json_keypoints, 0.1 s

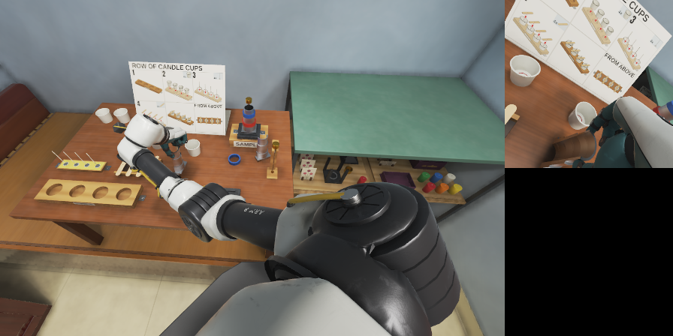R 639 -238 127, 0 0 -100, 56 -83 0, 20, tips 15 22 124, 15 72 125, 6 43 71, -10 40 63, -21 39 57. Base. Head -45 52. Camera 47 -56 721, 44 -43 -79, -70 -71 0
{"arm": {"points": [638.8, -238.3, 247.0, 627.7, -221.7, 127.0, 650.4, -255.1, 127.1], "thumb": [15.2, 22.3, 124.4], "index": [14.8, 71.8, 125.2], "middle": [6.4, 43.5, 71.1], "ring": [-9.9, 40.1, 63.3], "little": [-21.0, 39.2, 57.3]}, "base": [0.0, 0.0, 0.000], "head": [-0.780, 0.904]}

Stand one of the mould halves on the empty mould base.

{"arm": {"points": [625.5, -239.6, 271.2, 617.4, -231.2, 151.1, 633.1, -250.2, 151.3], "thumb": [15.7, 31.8, 122.4], "index": [15.8, 63.3, 124.2], "middle": [6.4, 43.5, 68.9], "ring": [-10.0, 40.3, 61.1], "little": [-20.1, 39.2, 54.7]}, "base": [0.1, 0.1, 0.001]}
